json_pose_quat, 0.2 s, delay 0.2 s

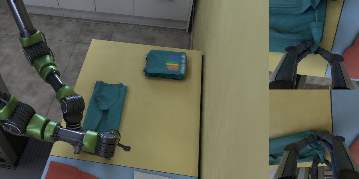R 565 -188 778, -15 9 -98, -18 -98 -6, 0, tips 0 -6 142, 12 9 144, -12 8 145. L 442 -187 779, 11 6 -99, 0 -100 -6, 0, tips 0 6 142, 12 -8 145, -12 -8 144. Base. Camera 777 -811 1994, -10 63 -77, 99 16 0
{"right": {"position": [0.565, -0.188, 0.778], "rotation": [0.038, -0.993, 0.086, 0.078], "gripper": 0.000, "thumb": [0.000, -0.006, 0.142], "index": [0.012, 0.009, 0.144], "middle": [-0.012, 0.008, 0.145]}, "left": {"position": [0.442, -0.187, 0.779], "rotation": [0.030, -0.998, 0.002, -0.054], "gripper": 0.000, "thumb": [0.000, 0.006, 0.142], "index": [0.012, -0.008, 0.145], "middle": [-0.012, -0.008, 0.144]}, "base": [0.000, 0.000, 0.000]}

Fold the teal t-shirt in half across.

{"right": {"position": [0.564, -0.177, 0.797], "rotation": [0.034, -0.993, 0.086, 0.078], "thumb": [0.000, -0.001, 0.140], "index": [0.012, 0.006, 0.143], "middle": [-0.012, 0.003, 0.143]}, "left": {"position": [0.441, -0.176, 0.797], "rotation": [0.029, -0.998, 0.002, -0.054], "thumb": [0.000, -0.011, 0.132], "index": [0.012, 0.008, 0.137], "middle": [-0.012, 0.005, 0.138]}}
